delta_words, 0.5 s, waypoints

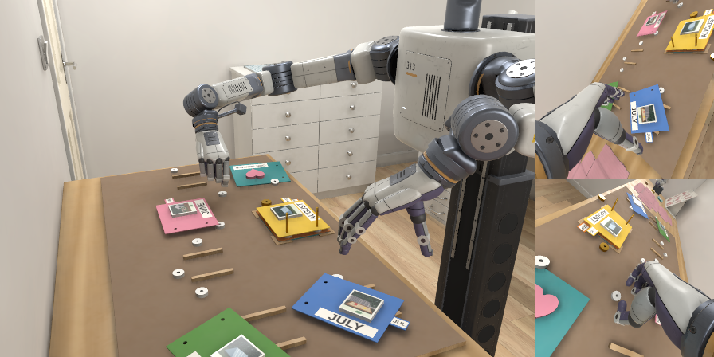R -127 479 1109, 0 100 0, 34 0 -94, 19, tips 17 23 106, 17 70 108, 6 44 74, -10 40 66, -22 39 60. L 173 371 623, 0 100 0, 97 0 -24, 96, tips 15 12 123, 21 -106 124, 4 -106 125, -13 -107 122, -28 -104 102. Base. Camera 518, -1 39 92, 100 2 0

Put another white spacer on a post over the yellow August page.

R down 37 tipaway 0 open 1t500500500i500500500m500500500r500500500l500500500 L right 0 B500500500
